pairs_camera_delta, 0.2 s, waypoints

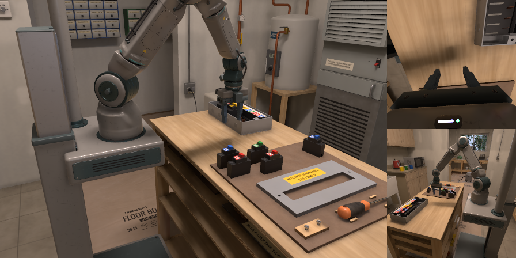R 151 -42 1189, 1 92 39, 90 -17 40, 56. Base. Camera 521, 0 -93 -38

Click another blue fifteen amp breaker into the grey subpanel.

position x=-12 y=+29 z=-65 rotation rx=-0.7 ry=-0.5 rz=+0.0 | base forward=+0 left=+0 turn_left=+0.0
